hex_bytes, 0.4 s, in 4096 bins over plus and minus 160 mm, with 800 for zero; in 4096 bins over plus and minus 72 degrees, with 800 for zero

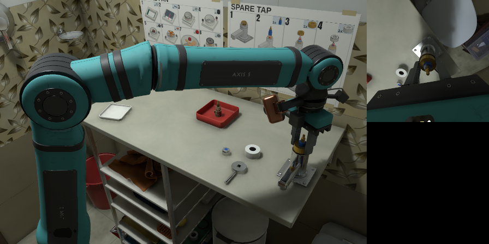R 278 527 630, 0 100 0, 43 0 -90, 38. Camera 629, -4 56 83, 100 7 0

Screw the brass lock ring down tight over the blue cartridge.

7F88027FD8008063207F1
